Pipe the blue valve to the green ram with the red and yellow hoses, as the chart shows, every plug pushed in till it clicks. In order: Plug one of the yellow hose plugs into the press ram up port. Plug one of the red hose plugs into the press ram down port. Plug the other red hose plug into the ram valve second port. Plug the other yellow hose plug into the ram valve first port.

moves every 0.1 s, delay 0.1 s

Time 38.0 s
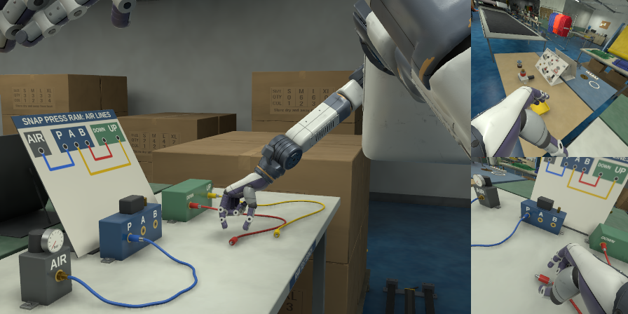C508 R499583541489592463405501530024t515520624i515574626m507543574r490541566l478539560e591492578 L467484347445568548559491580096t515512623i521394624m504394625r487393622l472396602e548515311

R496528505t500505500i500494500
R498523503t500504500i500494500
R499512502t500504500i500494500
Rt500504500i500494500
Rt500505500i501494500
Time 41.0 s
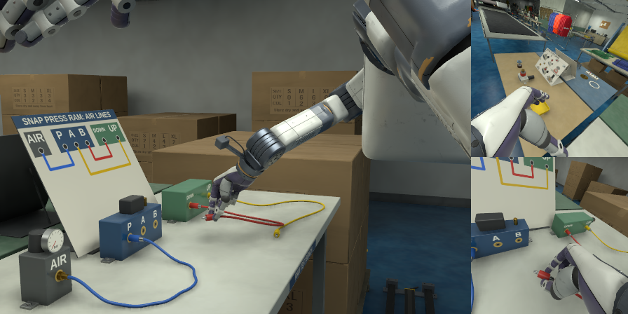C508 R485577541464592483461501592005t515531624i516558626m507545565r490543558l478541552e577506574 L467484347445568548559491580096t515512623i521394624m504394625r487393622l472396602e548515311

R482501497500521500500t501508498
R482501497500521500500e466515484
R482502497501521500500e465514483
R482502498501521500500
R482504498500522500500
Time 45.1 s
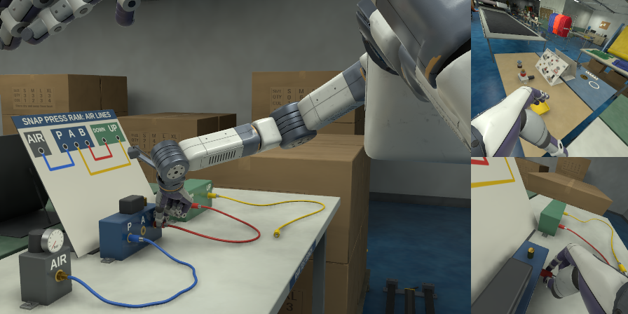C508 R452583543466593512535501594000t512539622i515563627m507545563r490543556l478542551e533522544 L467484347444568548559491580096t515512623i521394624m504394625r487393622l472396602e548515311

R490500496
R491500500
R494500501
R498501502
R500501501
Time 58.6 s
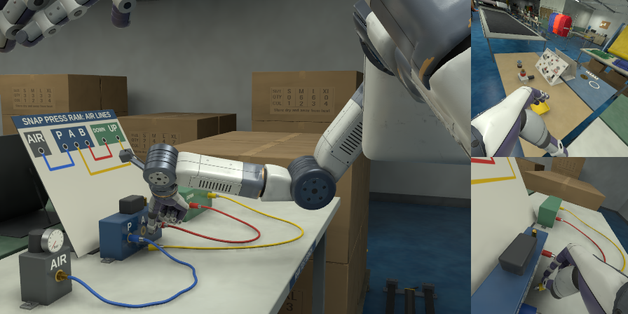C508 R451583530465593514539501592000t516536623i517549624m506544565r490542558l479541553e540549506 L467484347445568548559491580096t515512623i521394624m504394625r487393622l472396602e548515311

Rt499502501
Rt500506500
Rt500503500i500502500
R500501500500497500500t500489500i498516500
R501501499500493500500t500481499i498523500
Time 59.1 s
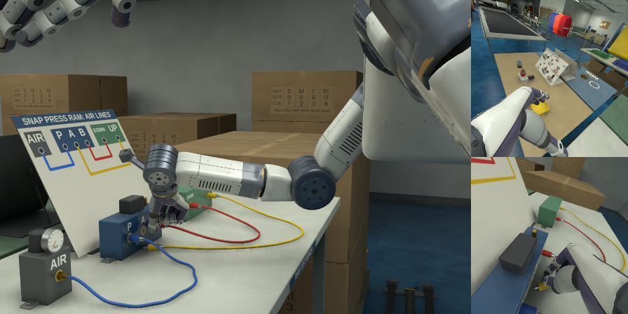C508 R451583530465593514538501592000t515537625i517554626m506544574r490540566l478539560e540549506 L467484347445568548559491580096t515512623i521394624m504394625r487393622l472396602e548515311

R502503498500488500500i498523500
R502503497500483500500i499512499
R503505497500481500500t500496500
R503504497500480501500
R503504496500482501500e519505519
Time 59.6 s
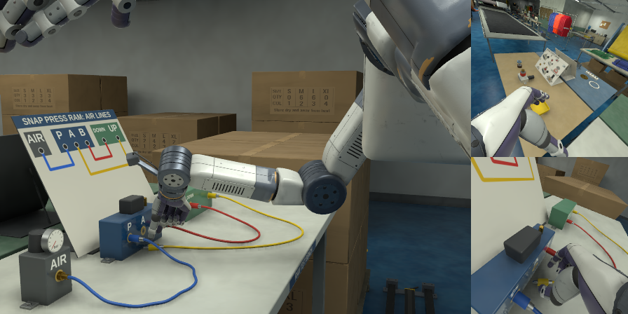C508 R452584528463593505516501599024t515520624i515574625m506544574r490540566l478539560e546552510 L467484347445568548559491580096t515512623i521394624m504394625r487393622l472396602e548515311

R502502497500486501500e514500523
R501501499500492500500
R500501500500496500500
hold
hold
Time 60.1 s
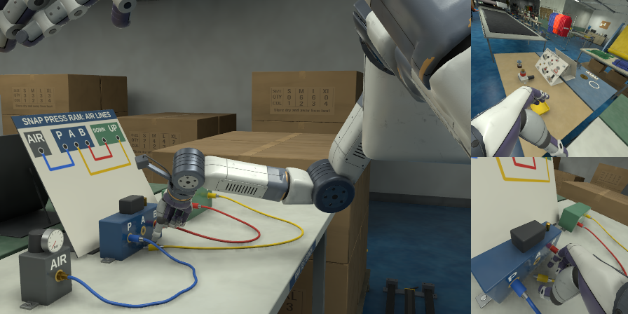C508 R452585527462593499498500600024t515519624i515574625m506544574r490540566l478539560e552553517 L467484347445568548559491580096t515512623i521394624m504394625r487393622l472396602e548515311

hold
R500501502t500506500i500495500
R500503503
R500507503
R500509502t500504500i500495500
R500510501t500502500i500497500
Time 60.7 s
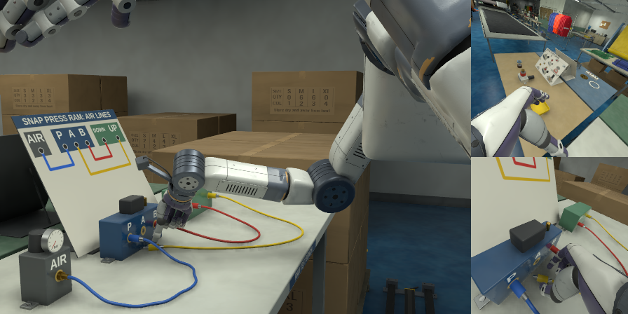C508 R452586528462592499498500600017t515525624i515570625m506544574r490540566l478539560e553553517 L467484347445568548559491580096t515512623i521394624m504394625r487393622l472396602e548515311

R500510501499500500500t500507499i501493499m500500498r500500498l501500499e500500502
R500510500t500502500i500497500m499500500r500500499l501500500e500500502
R500509501t501507498i501493498m500500499r500500499l500500499
R500506500t499498500i499502500m500500501r500500501l500500501
hold
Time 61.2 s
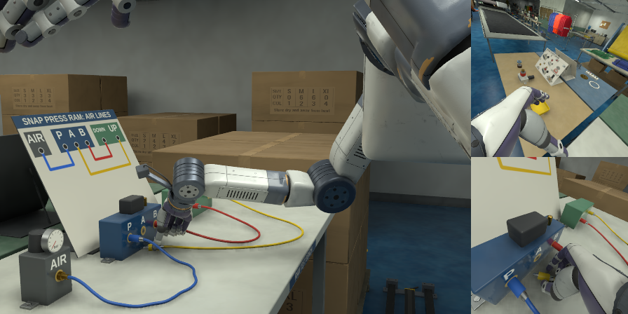C508 R452591529462593498498501600009t515530624i516564625m506543573r490540565l479539559e553554518 L467484347445568548559491580096t515512623i521394624m504394625r487393622l472396602e548515311

Rt499496501i499504501
hold
hold
R500501500t500505500i500496500
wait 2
Rt500504500i500496500
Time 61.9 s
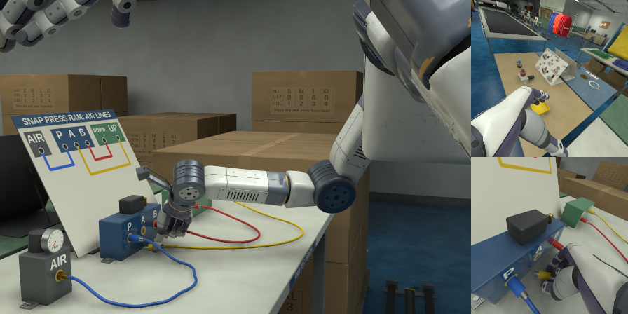C508 R452592528462592498498501600008t515531624i515563625m506543574r490540566l479539560e553554518 L467484347445568548559491580096t515512623i521394624m504394625r487393622l472396602e548515311

Rt500504500i500496500
Ri501496500
Rt500503499i500497499l500500499
Rt500508497i501492497m500500498r500500498l500500498
Rt501513495i502487495m500500497r500500497l501500497
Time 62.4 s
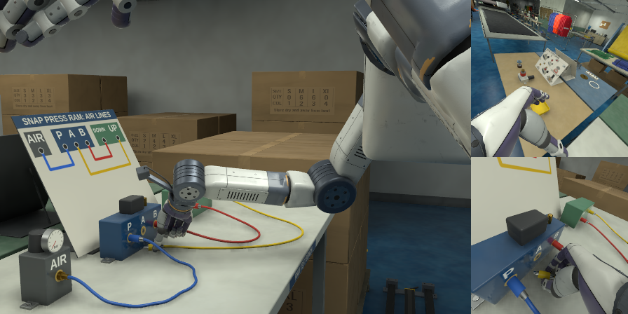C508 R452592528462592498498501600004t515533625i516561626m506544574r490540566l479539560e553554518 L467484347445568548559491580096t515512623i521394624m504394625r487393622l472396602e548515311

hold
R500501500t500510497i501492497m500500497r500500497l501501497
Rt500506499i501496499m500500497r500500497
Rm500500497l500500498
Ri501494499m500500497r500500497l500500498
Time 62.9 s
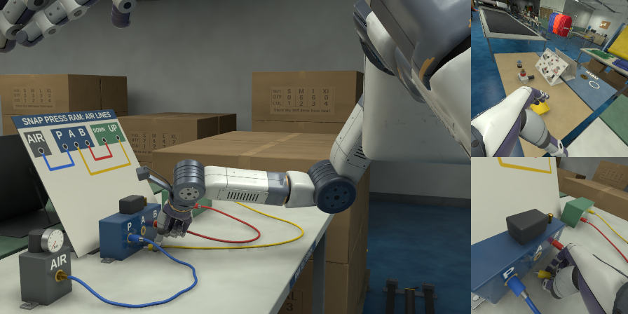C508 R452592528462592498498501600003t515534624i516560625m507544570r490540561l479540555e553554518 L467484347445568548559491580096t515512623i521394624m504394625r487393622l472396602e548515311

Rt500507498i501492498m500500497l500500498
Rt500509497i501490497m500500497r500501497l500501498
Rt501510497i502489497m500500497l500501498
R501500500t501513496i502487496m500500497r500501498
R507495498r500501498l500501498e504499507
R512488496500501500500t501511496i501489496m500501498e506498513
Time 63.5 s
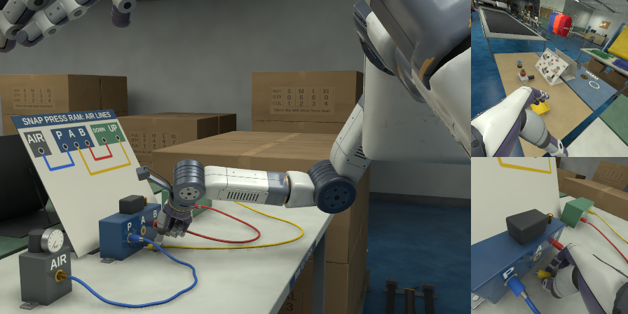C508 R452592528462592498498501600003t516534624i516560625m507544565r490541558l478541552e553554518 L467484347445568548559491580096t515512623i521394624m504394625r487393622l472396602e548515311

R512480495500505500500t500507498i500494498r500501499e502497510
R508476497500509500500t500506498m500501500r499501500
R503477498500514500500t500508498i501493498
R500480498500517501500t501506498i501494498
R500483497500519501500l500500501
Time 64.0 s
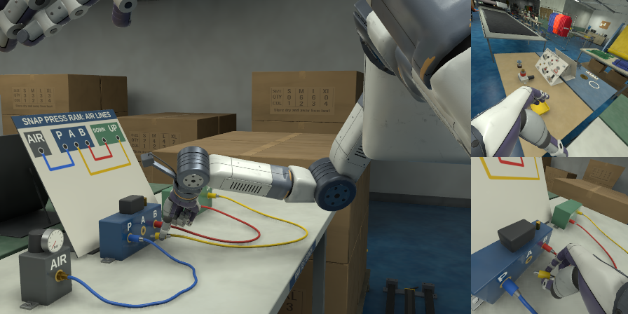C508 R457583527462592502509501600004t515534624i516560625m507545563r490542556l478542551e553553519 L467484347445568548559491580096t515512623i521394624m504394625r487393622l472396602e548515311

R502485498500519500500i501495498
R505491498501519500500m500499501r500500501
R506499497501518500500
R503511498500512500500m500499501l501499501
R498518500500506500500
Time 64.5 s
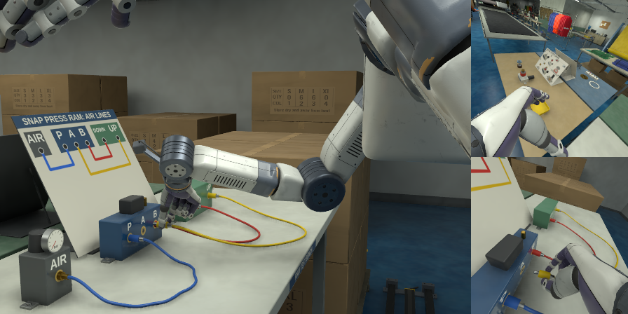C508 R458578526463592515540501592004t515534624i516560625m507544564r490542557l478542552e545551511 L467484347445568548559491580096t515512623i521394624m504394625r487393622l472396602e548515311

R497515502
R497507501
hold
hold
R500499500
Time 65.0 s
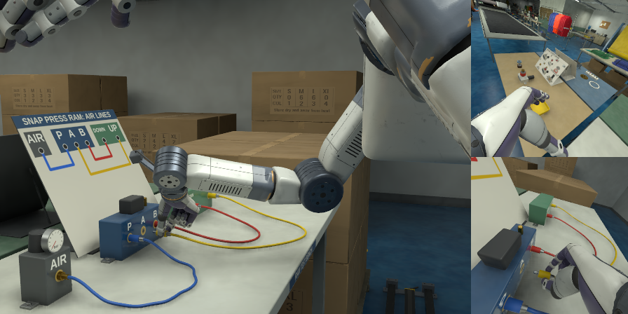C508 R457583527464592517544501590004t515534624i516560625m507544564r490542558l478541552e544551509 L467484347445568548559491580096t515512623i521394624m504394625r487393622l472396602e548515311

hold
hold
R493499502499502499500e491494502
R487499504499504498500
R485499504
R489501503
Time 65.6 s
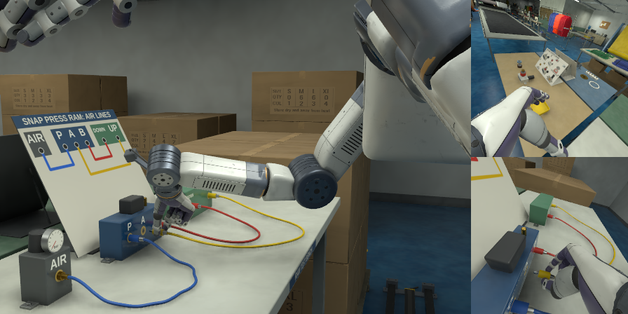C508 R454583528466593517547501588004t515534624i516560625m507544564r490542558l478541552e541549509 L467484347445568548559491580096t515512623i521394624m504394625r487393622l472396602e548515311

R494500502
R497499502
hold
hold
hold
R499501500
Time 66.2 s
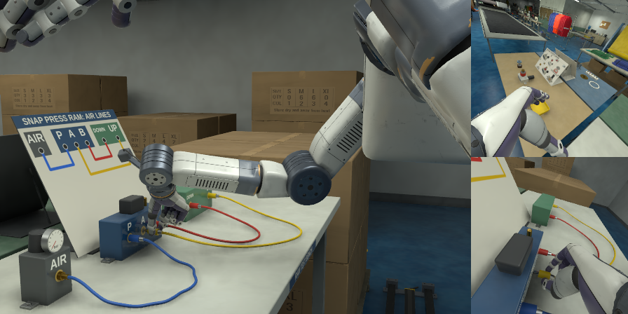C508 R452583529466593517547501588004t515534624i516560625m507544564r490542558l478541552e537547509 L467484347445568548559491580096t515512623i521394624m504394625r487393622l472396602e548515311

R498501500
R497500501
R496499501
R497499501
hold
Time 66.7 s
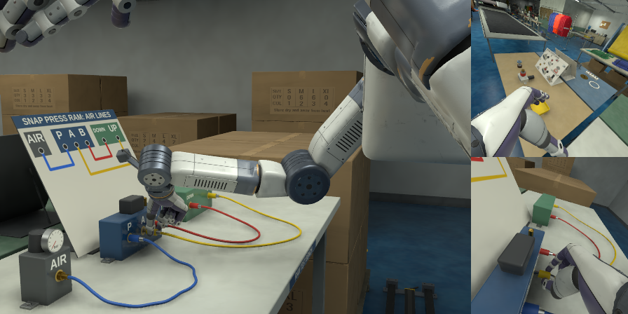C508 R451583529466593517547501588004t515534624i516560625m507544564r490542558l478541552e536546508 L467484347445568548559491580096t515512623i521394624m504394625r487393622l472396602e548515311

R499500501
hold
hold
R497500500i501493498
R494500500t502511497i502487496m500500501r500500501
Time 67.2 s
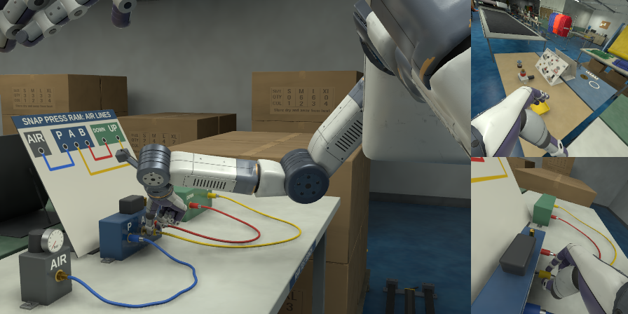C508 R450583529466593517547501588003t515534624i516561625m507544564r490542558l478541552e536546508 L467484347445568548559491580096t515512623i521394624m504394625r487393622l472396602e548515311

R492499500t503520493i503479492
R492500500t506530487i506470486m500501500r500500499
R490500499t507533484i507467482m500501499r500501498l500501499
R488500499t508535482i508463479m500501498e491492503
R487500498t508534482l500501499e491490505
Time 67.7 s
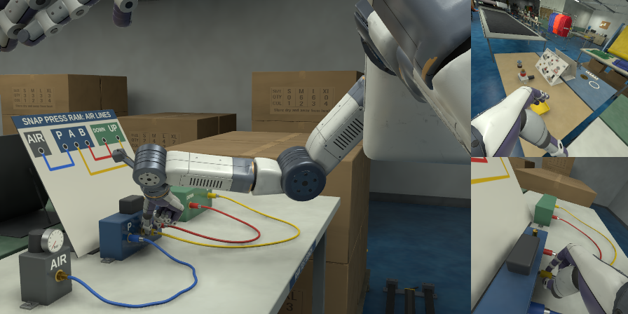C508 R448583529467593517548501588001t513537623i516560625m507545565r490542557l478541552e534544507 L467484347445568548559491580096t515512623i521394624m504394625r487393622l472396602e548515311

R486500498e491491504
R486500497t507533482r500500499e492491502
R486501496e492492502
R487501496e493493503
R488500496e495494503
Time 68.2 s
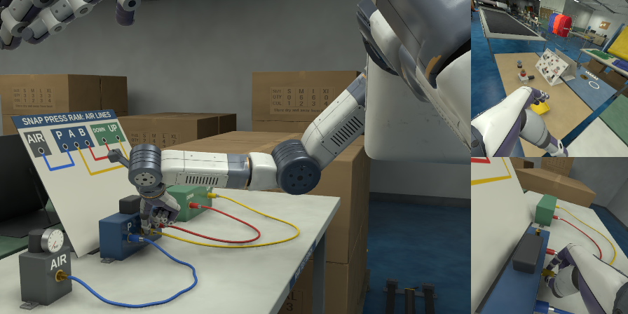C508 R447583528468593518549500587000t510542621i515565626m507545563r490543556l478542551e531541509 L468484347444568548559491580096t515512623i521394624m504394625r487393622l472396602e548515311

R490500499t509526485
R492500502
R496500503
R499500502
R501501501
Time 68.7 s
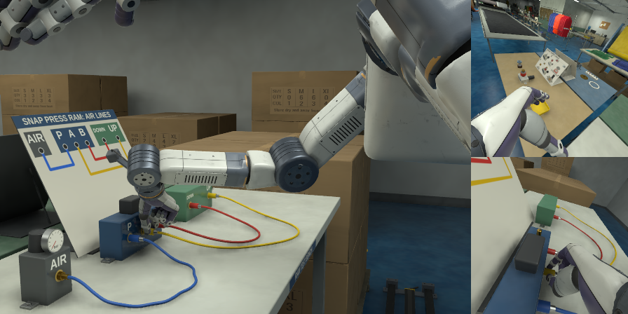C508 R446583528467593518548501587000t510545620i515567626m507545563r490543556l478542551e530541511 L467484347444568548559491580096t515512623i521394624m504394625r487393622l472396602e548515311

R501501501
hold
R500500500500499500500
Rt508528485i508459479
hold
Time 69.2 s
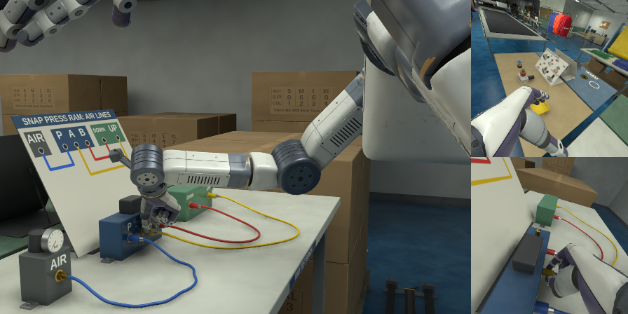C508 R447583529466593517548501588000t511543621i515566626m507545563r490543556l478542551e532542512 L467484347445568548559491580096t515512623i521394624m504394625r487393622l472396602e548515311

hold
R500500501t504515493i503478492
R502500501t500501500i500501500
R503500501500498500500t500499500i500503500
R504501502500495500500t501497500i501505500
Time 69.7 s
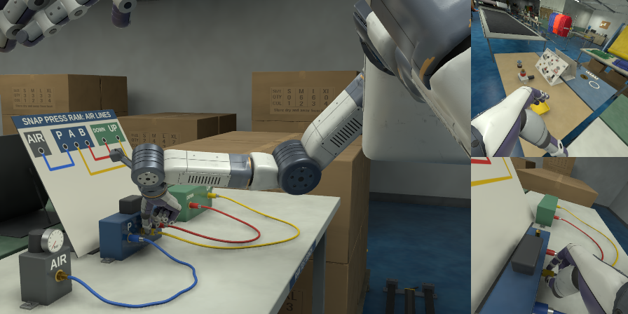C508 R447582529466593517547501588000t510541621i515565626m507545563r490543556l478542551e533542512 L467484347445568548559491580096t515512623i521394624m504394625r487393622l472396602e548515311

R505501503500492500500t501497500i500504500
R506501503500490500500t500498499
R505501503500491501500i500499500
R504502502500493501500
R503501501t500502499
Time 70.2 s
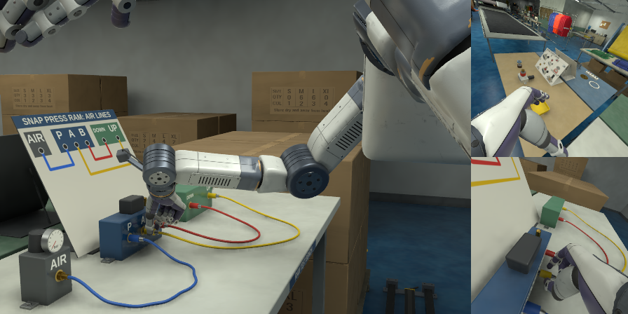C508 R449583530464592513536501593007t511535622i515570626m507545563r490543556l478542551e538545517 L467484347445568548559491580096t515512623i521394624m504394625r487393622l472396602e548515311

Rt500503499
Rt500504499
R501500501
Rt499504498
Rt499505498
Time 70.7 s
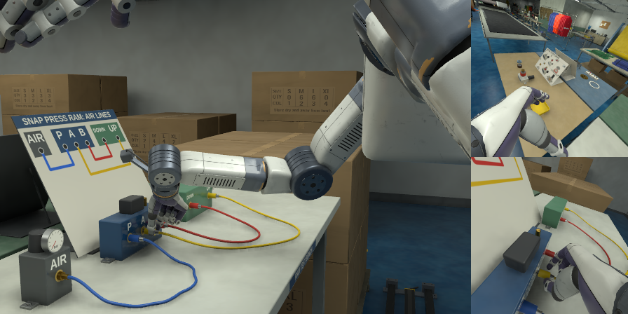C508 R450583530463592511533501594007t511535622i515569626m507545563r490543556l478542551e540546518 L467485347445568548559491580096t515512623i521394624m504394625r487393622l472396602e548515311

hold
R501501502t504493503i500494500m499499511r500497510l501497508
R501501503t504492503
R501501504501500499500i500493500l501498507
Ri500493499m500500503
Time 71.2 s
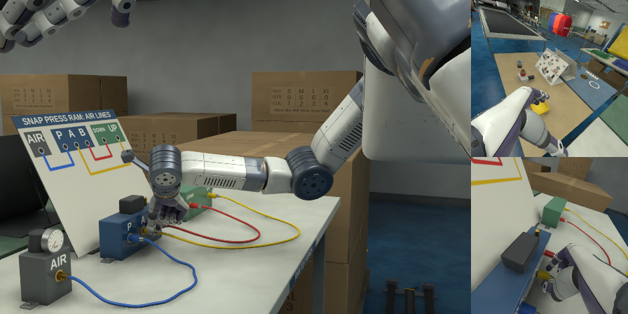C508 R450583531463592512533501594010t514529624i516564626m506544573r490540565l479539558e540546518 L467484347445568548559491580096t515512623i521394624m504394625r487393622l472396602e548515311

Ri500493500
Ri501494500
Ri501495500
Ri501494499
Rt501505499i501494498
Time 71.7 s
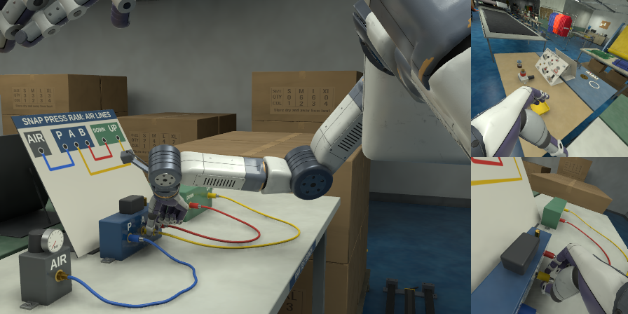C508 R450583531464592512533500594008t515527624i516556626m506544574r490540566l479539559e540546518 L467484347445568548559491580096t515512623i521394624m504394625r487393622l472396602e548515311

Rt501511498i501490496m500500497r500501498l500501498
Rt501516496i502486494r500500497l501500497
Rm500500497
Rm500500497r500500497l501500497
Ri503486494m500500497r500500497
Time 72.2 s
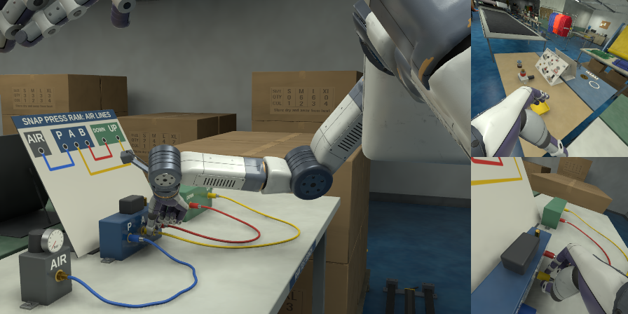C508 R450583531464592512533500594005t515529624i516554625m506544571r490540563l479539557e540546518 L467484347445568548559491580096t515512623i521394624m504394625r487393622l472396602e548515311

Rm500500497l500500498
Rm500500497r500500497l500500498
hold
Rt502517495i502482493m500500497r500501497l500501498
R497499499499503499500t503529489i504472485
